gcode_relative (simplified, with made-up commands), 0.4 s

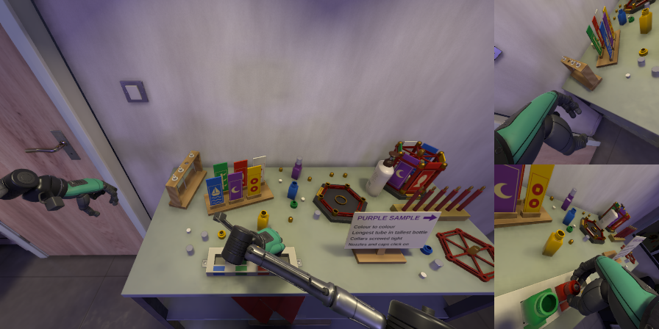R 376 -52 886, -1 -1 -100, 65 -76 0, 22, tips 15 28 125, 24 65 126, 6 63 125, -10 43 56, -22 42 51. L 484 459 969, 1 0 -100, -86 50 -1, 39, tips 15 -20 124, 24 -74 126, 6 -73 125, -10 -40 66, -21 -39 60. Base. Head 0 40. Camera 87 0 1491, 76 0 -65, 0 -100 0

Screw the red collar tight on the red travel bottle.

T1 G91 G1 X1.2 Y0.1 Z0.1 A0.0 B0.0 C17.2 S27.9
T1 M100 (thumb) -0.8 -8.1 1.2
T1 M100 (index) 0.7 6.2 1.2
T1 M100 (middle) -0.2 4.8 1.3
T1 M100 (ring) 0.2 -1.1 0.2
T2 G91 G1 X0.0 Y0.0 Z0.0 A0.0 B0.0 C0.0 S38.5
